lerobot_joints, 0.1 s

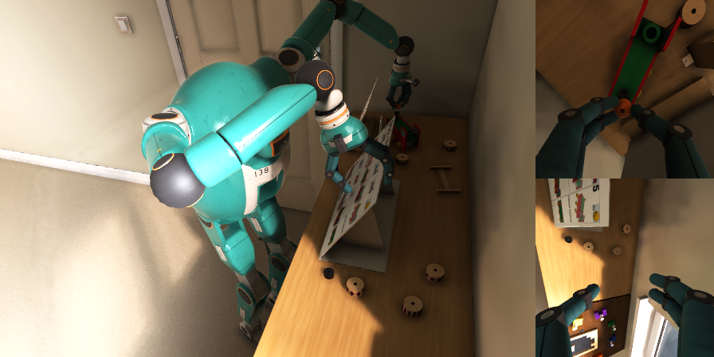R joints 104 55 -58 104 -93 92 -135, 498 -79 400, 41 13 -90, 79 45 43, 68, tips 0 -43 145, 12 42 146, -12 41 147. L joints 78 122 -111 90 -64 55 -135, 200 688 137, -1 2 -100, -30 -95 -1, 14, tips 0 15 145, 12 -16 146, -12 -16 146. Torso joints 478. Base. Camera 790 -620 907, -57 53 -62, 74 66 -11
{"right_j1.pos": 104.5, "right_j2.pos": 54.9, "right_j3.pos": -58.4, "right_j4.pos": 104.5, "right_j5.pos": -92.7, "right_j6.pos": 91.7, "right_j7.pos": -134.9, "right_grip.pos": 54, "right_thumb_x.pos": 0.0, "right_thumb_y.pos": -43.3, "right_thumb_z.pos": 144.9, "right_index_x.pos": 11.5, "right_index_y.pos": 41.6, "right_index_z.pos": 146.3, "right_middle_x.pos": -11.5, "right_middle_y.pos": 41.4, "right_middle_z.pos": 146.7, "left_j1.pos": 78.0, "left_j2.pos": 122.3, "left_j3.pos": -110.9, "left_j4.pos": 90.1, "left_j5.pos": -64.1, "left_j6.pos": 55.2, "left_j7.pos": -135.2, "left_grip.pos": 11, "left_thumb_x.pos": 0.0, "left_thumb_y.pos": 15.5, "left_thumb_z.pos": 145.3, "left_index_x.pos": 11.5, "left_index_y.pos": -16.1, "left_index_z.pos": 146.3, "left_middle_x.pos": -11.5, "left_middle_y.pos": -16.0, "left_middle_z.pos": 146.1, "t1.pos": 477.7, "forward.pos": 0.0, "left.pos": 0.0, "turn_left.pos": 0.0}

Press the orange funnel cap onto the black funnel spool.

{"right_j1.pos": 104.5, "right_j2.pos": 54.8, "right_j3.pos": -58.4, "right_j4.pos": 104.5, "right_j5.pos": -92.7, "right_j6.pos": 91.7, "right_j7.pos": -134.9, "right_grip.pos": 54, "right_thumb_x.pos": 0.0, "right_thumb_y.pos": -43.5, "right_thumb_z.pos": 144.9, "right_index_x.pos": 11.5, "right_index_y.pos": 41.9, "right_index_z.pos": 146.3, "right_middle_x.pos": -11.5, "right_middle_y.pos": 41.8, "right_middle_z.pos": 146.7, "left_j1.pos": 77.6, "left_j2.pos": 121.7, "left_j3.pos": -111.5, "left_j4.pos": 90.1, "left_j5.pos": -63.8, "left_j6.pos": 54.0, "left_j7.pos": -135.2, "left_grip.pos": 0, "left_thumb_x.pos": 0.0, "left_thumb_y.pos": 1.6, "left_thumb_z.pos": 139.8, "left_index_x.pos": 11.5, "left_index_y.pos": -3.1, "left_index_z.pos": 141.3, "left_middle_x.pos": -11.5, "left_middle_y.pos": -6.8, "left_middle_z.pos": 143.0, "t1.pos": 477.7, "forward.pos": 0.0, "left.pos": 0.1, "turn_left.pos": 0.0}
